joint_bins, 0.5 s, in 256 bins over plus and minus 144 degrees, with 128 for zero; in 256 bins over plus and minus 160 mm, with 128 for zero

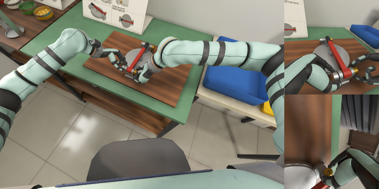R joints 74 52 -72 114 94 -53 -86, 468 -15 63, 66 45 -60, -75 44 -50, 12, tips 13 21 104, 14 53 105, 5 37 58. L joints 57 42 -44 88 113 -72 51, 506 42 65, -55 -53 -64, -81 50 29, 13, tips 13 -21 104, 13 -57 106, 6 -36 62. Torso joints 204. Base. Head -5 54. Camera 153 -6 503, 43 -5 -90, -8 -100 2

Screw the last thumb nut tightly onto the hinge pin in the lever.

129 118 117 137 91 94 155 13 129 134 127 128 124 127 128 128 130 146 116 113 96 156 94 149 23 128 125 128 128 131 127 128 128 128 128 128 128 128 128 128
